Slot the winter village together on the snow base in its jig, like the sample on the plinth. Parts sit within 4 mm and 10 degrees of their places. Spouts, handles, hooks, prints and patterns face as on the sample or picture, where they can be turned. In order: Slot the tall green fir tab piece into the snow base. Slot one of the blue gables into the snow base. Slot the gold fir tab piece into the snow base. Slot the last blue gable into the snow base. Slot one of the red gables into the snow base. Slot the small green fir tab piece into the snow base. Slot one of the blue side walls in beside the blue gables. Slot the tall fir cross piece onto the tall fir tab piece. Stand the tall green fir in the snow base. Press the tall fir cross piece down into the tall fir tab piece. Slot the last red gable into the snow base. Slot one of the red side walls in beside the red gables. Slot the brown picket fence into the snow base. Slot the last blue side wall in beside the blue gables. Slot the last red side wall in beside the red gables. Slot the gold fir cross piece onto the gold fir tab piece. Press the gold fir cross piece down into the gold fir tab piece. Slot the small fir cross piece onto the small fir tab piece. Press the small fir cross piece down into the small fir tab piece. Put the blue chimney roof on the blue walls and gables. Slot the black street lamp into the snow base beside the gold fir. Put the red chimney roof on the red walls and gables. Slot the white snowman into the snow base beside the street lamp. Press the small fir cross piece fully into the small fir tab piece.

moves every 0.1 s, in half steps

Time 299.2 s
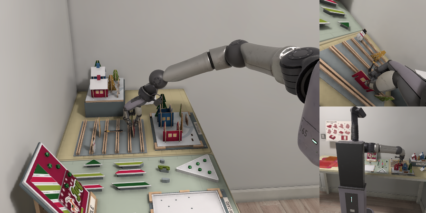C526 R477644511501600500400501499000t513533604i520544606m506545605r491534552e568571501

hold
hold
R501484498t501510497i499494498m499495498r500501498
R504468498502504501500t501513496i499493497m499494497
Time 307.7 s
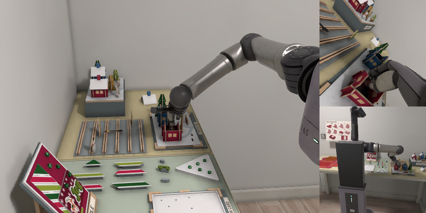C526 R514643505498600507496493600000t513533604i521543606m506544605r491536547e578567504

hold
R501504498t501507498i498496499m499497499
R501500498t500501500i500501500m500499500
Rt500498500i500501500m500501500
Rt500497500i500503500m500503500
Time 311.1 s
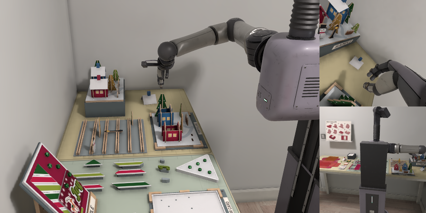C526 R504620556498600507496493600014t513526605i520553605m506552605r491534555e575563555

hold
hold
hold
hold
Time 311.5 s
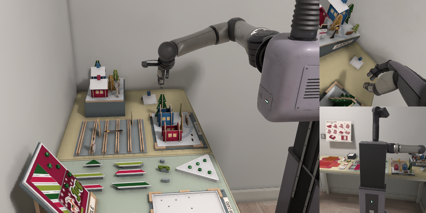C526 R504620555498600507496493600014t513526605i520553605m506552605r491534555e575563555

hold
hold
hold
R486500485500488500500
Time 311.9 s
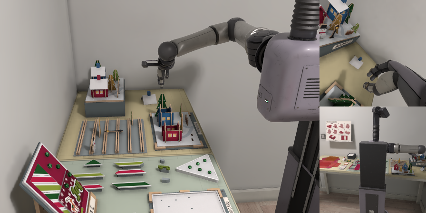C526 R504620555498600507496493600014t513526605i520553605m506552605r491534555e576563555

R470502473500476500500
R452502460498462499500
R444504452498456499500
R439504448498452499500
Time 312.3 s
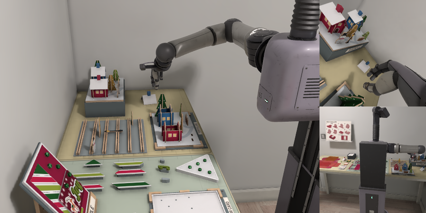C526 R497620549498600506477494597014t513526605i520553605m506552605r491534555e573564554

R439506448498450499500
R439506448498448499500
R437506447497448500500
R438506446497448500500
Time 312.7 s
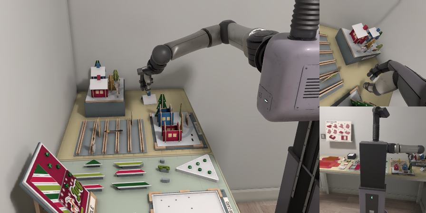C526 R488622541497600504452495587014t513526605i520553605m506552605r491534555e568565553

R438506446498450499500
R438508446498450499500
R437508447498450499500
R437508447498448499500
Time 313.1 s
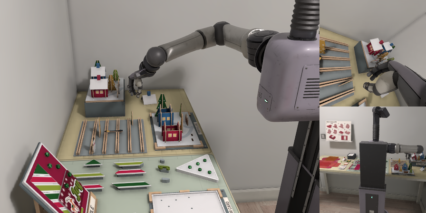C526 R478623533497600502430496571014t513526605i520553605m506552605r491534555e562566552

R437506447498448499500
R438506446498450499500
R438506446498450499500
R437506447500450500500
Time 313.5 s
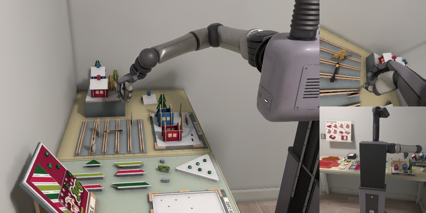C526 R468624525498600501413498549014t513526605i520553605m506552605r491534555e556567550

R439506448500450500500
R439506448500450500500e459518478
R439506448500450497500e454516474
R438506446500448497500
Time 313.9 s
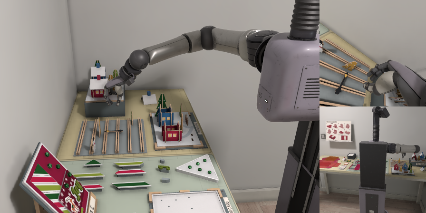C526 R458626517499600500403499524014t513526605i520553605m506552605r491534555e549569546

R437506447501448498500
R439508448500450500500
R444512452500456500500
R458520462500466500500
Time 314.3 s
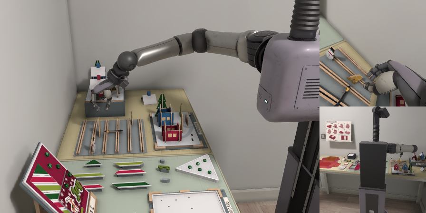C526 R449627509500600500400500498014t513526605i520553605m506552605r491534555e541571541

R473524476500478500500
R488520486500488500500
hold
hold
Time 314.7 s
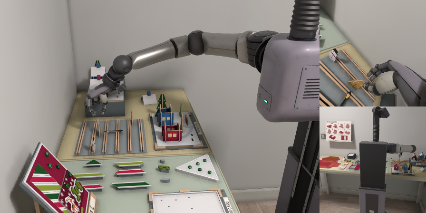C526 R446631507500600500400500491014t513526605i520553605m506552605r491534555e537572538

hold
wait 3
R503506500
R504514498
R504530498
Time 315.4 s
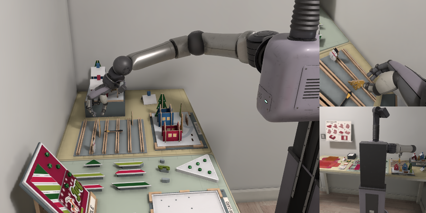C526 R446632507500600500400500491014t513526605i520553605m506552605r491534555e537572538

R502542497
R501540498
R501528498
R503516500
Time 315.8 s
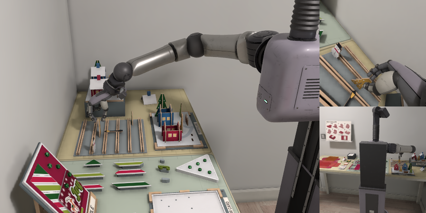C526 R446638507500600500400500491014t513526605i520553605m506552605r491534555e537574537

R501504498502498501500
R501500498
hold
hold
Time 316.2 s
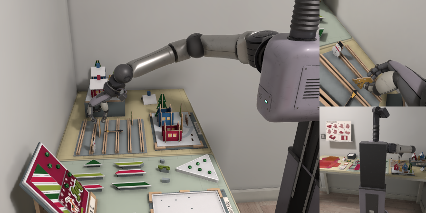C526 R446638507500600500400500490014t513526605i520553605m506552605r491534555e537574537

Rt500505500i499495500m500495500
hold
Rt500505500i500494500m500495500
Rt500505500i500494500m500495500
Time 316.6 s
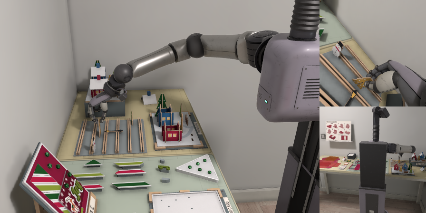C526 R446638507500600501401500490003t513531605i520547606m506547605r491534555e537574537

Rt500505500i500494500m500495500
Rt500505500m500495500
Rt500504498i499498499m499499499
Rt500507497i499497498m499499498r500500498
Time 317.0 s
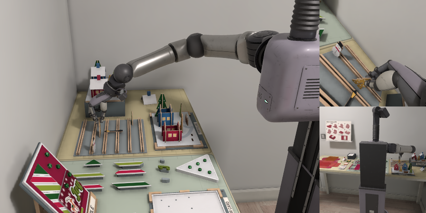C526 R446638507500600501401500490000t513532605i520544606m505545606r491534555e537574537

Ri499498498
Rt501508498i499495499m500495499r500500498
Rr500500498
hold
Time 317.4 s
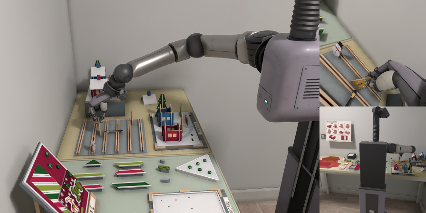C526 R446638507500600500401500490000t513533605i520544606m506544606r491534552e537574537

Rr500500498
R501492498t501512496i499494498m499495497r500500498
R503478500t501513496r500500498
R513460499500494500500m499494497r500501498e517494514
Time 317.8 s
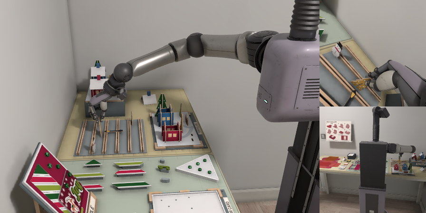C526 R446637507500600501401500490000t512533605i520543606m505544606r491534550e537574537

R527442500499486502500r500501498
R545430503499476502500
R564420504499464502500r500501498
R577418506499456502500
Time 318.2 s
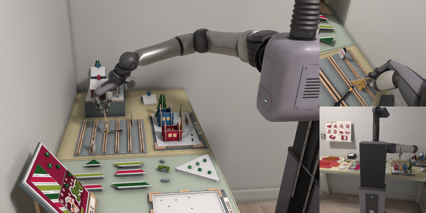C526 R453626508499600500403499477000t512533605i520543606m505544606r491535547e543571542

R587424506500452500500
R587438506499450502500
R590456506499448502500
R589472507499448502500
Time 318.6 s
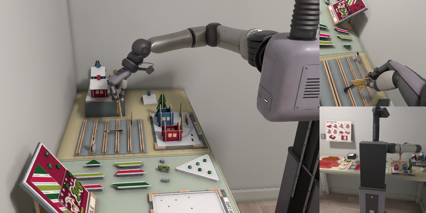C526 R466617509498600499412498452000t512533605i520543606m505544606r491536547e554567549

R589484507499448502500
R589490507500448500500
R589494507498448499500
R587494506498448499500
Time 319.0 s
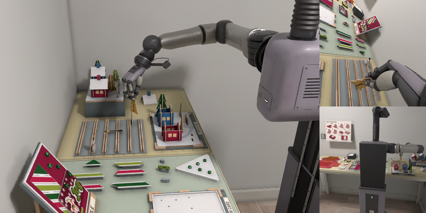C526 R480616511498600499429498430000t512533605i520543606m505544606r491536547e564565553

R587494506497448500500
R587494506497448500500
R587494506497448500500
R587494506497448500500
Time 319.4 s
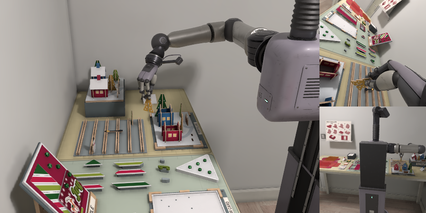C526 R494615512498600497451496413000t512533605i520543606m505544606r491536547e573563554

R587494506497448500500
R587494506497448500500
R587494506500448500500
R589494507498448499500e541486498
